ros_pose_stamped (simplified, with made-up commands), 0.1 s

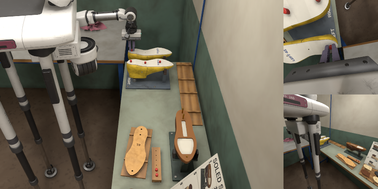R 508 312 169, 0 1 -100, -98 18 0, 9. Base. Camera 345 -1068 1041, 12 73 -67, 99 -16 0
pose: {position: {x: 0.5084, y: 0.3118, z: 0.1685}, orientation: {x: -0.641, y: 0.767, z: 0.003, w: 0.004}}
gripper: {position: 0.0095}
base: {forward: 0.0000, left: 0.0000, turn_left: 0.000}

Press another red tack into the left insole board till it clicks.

pose: {position: {x: 0.5085, y: 0.3118, z: 0.1685}, orientation: {x: -0.641, y: 0.767, z: 0.004, w: 0.003}}
gripper: {position: 0.0255}
